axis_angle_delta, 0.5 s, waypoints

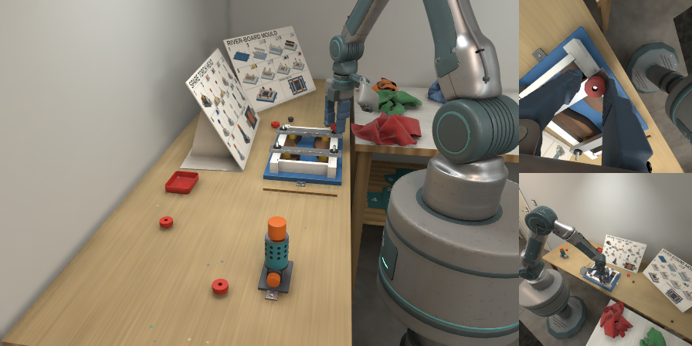R 270 -430 81, 0 0 -100, -60 80 0, 38. Base. Camera 355 831 598, 12 -87 -48, -99 -13 0

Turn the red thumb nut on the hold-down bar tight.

position: -0.5 -1.7 0.0; rotation: 0.00 0.00 1.00 65.7; gripper: 0.0
base: 0.0 0.0 0.0
